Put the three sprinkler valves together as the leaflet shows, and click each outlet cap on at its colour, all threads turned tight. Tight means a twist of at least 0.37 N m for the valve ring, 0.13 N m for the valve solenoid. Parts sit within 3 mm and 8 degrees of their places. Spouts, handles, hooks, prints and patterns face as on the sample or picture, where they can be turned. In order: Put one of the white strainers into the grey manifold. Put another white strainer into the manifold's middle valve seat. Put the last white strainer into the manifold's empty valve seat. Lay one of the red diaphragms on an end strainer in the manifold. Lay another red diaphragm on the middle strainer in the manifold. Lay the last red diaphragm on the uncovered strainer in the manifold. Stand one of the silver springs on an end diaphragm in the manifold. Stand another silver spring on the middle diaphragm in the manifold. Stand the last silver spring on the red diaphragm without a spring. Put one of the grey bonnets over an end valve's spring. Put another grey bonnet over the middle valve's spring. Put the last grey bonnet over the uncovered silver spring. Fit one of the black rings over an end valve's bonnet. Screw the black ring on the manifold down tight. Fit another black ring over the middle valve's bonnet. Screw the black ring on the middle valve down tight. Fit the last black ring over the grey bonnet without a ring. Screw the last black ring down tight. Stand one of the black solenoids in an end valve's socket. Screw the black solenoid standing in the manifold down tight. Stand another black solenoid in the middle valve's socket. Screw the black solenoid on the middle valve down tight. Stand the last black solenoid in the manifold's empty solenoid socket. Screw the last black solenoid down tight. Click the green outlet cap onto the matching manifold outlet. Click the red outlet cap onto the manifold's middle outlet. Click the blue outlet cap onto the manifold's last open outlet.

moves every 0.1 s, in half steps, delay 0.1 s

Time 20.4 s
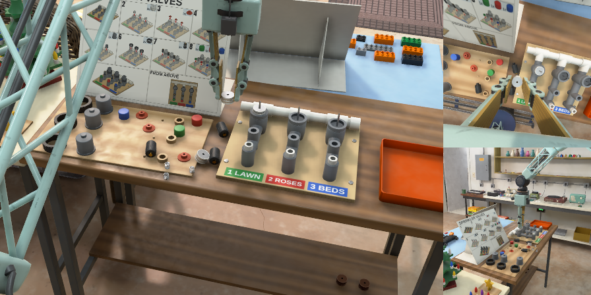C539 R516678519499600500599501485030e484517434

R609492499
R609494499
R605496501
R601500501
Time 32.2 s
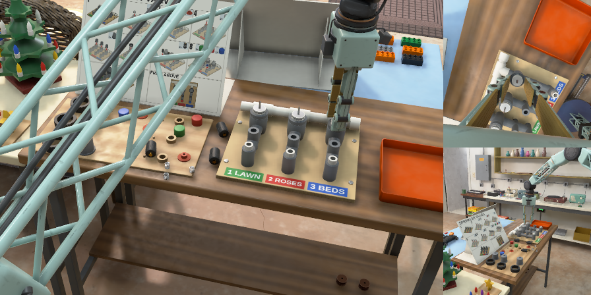C539 R578692513500600500502500400043e523542432

R500494500
R500486500
R500468500
R499452502
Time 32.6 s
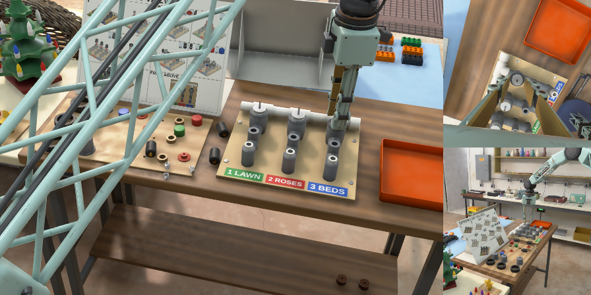C539 R578690513500600500502500400043e523541432

R482446498
R457454493
R430470486
R407484483
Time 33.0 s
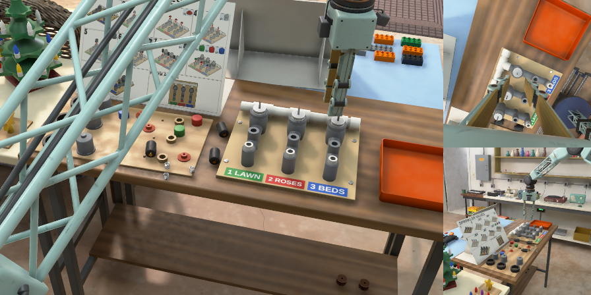C539 R573680512500600501502501400043e519533429

R396498483
R391504482
R391510482
R391514482
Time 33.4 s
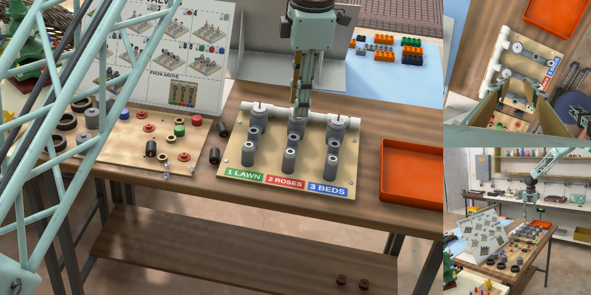C539 R551680509501600501502501400043e507522428

R394520482
R394524482
R394526482
R394524482
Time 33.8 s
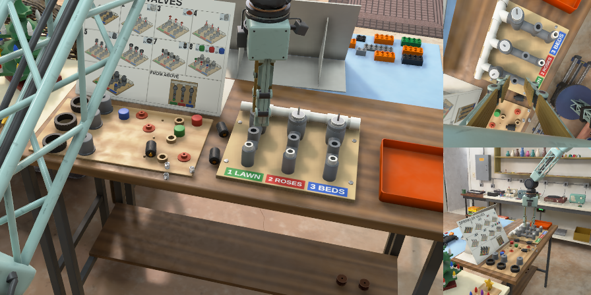C539 R529684505501600501502501400043e495515429

R394526482
R394528482
R399528482
R401528482
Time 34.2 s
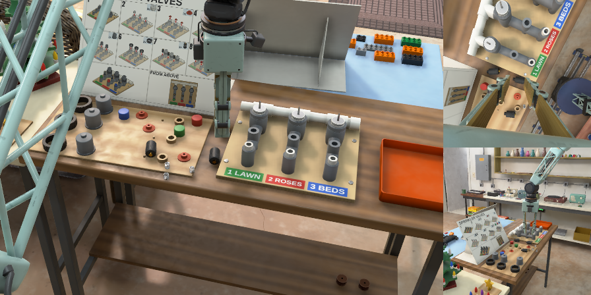C539 R507690501502600501502501400043e483513431

R411530486
R429532488
R452532492
R476528496
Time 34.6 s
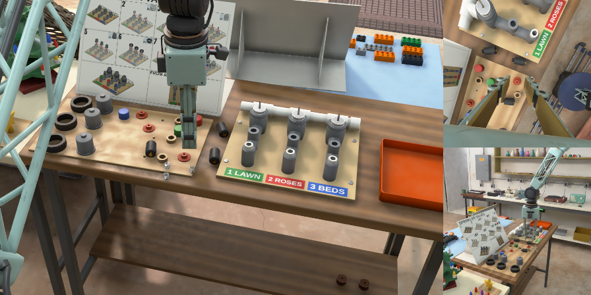C539 R489696498502600500503500400043e473513434

R491518499
hold
hold
hold
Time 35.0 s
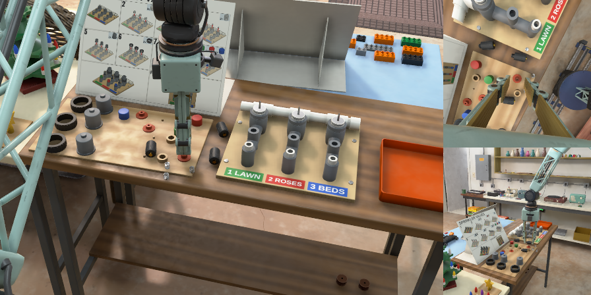C539 R487699498501600500502500400043e472515436

R500510500499500502486
R498522499
R500532500
R500532500
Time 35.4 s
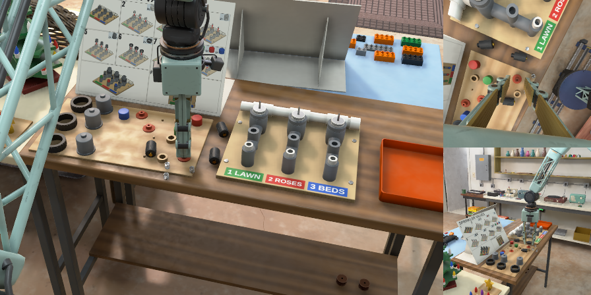C539 R487702498500600499503499400038e472517438

R500528500
R500520500
R500508500
hold
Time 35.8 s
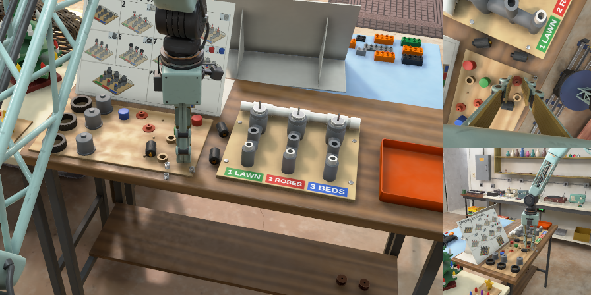C539 R487707498500600499503499400029e473521440

hold
hold
R500500500500500500483
hold
hold
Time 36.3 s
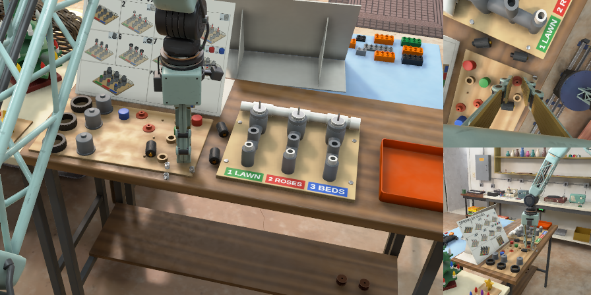C539 R487707498500600500503500400023e473521440

hold
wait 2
R500488500
R503472502
R518452510
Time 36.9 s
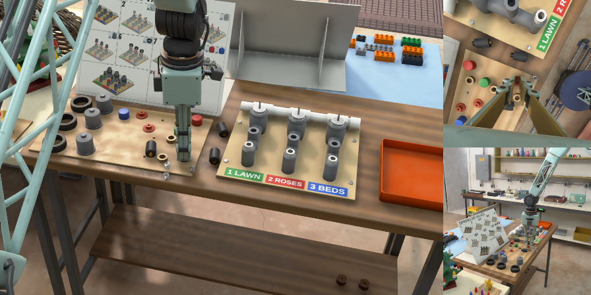C539 R487707498500600500503500400014e473520440

R538440523
R560438536500500500500
R575442546
R583450551
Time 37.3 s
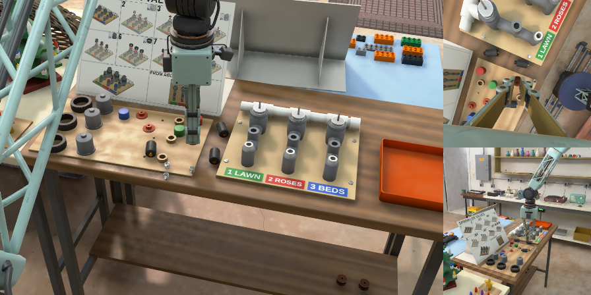C539 R495695502500600500503500400014e476515435

R588452552
R588454552
R588456552
R585462553
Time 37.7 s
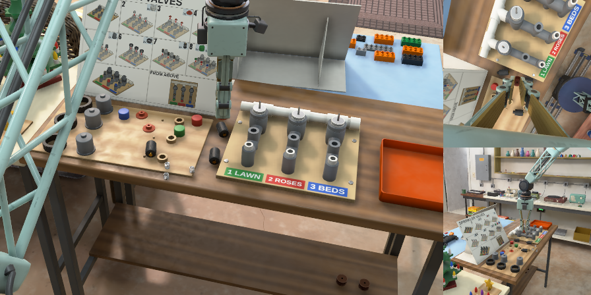C539 R512684512499600499503499400014e485517434

R583470549
R569490541
R554508531
R530522520
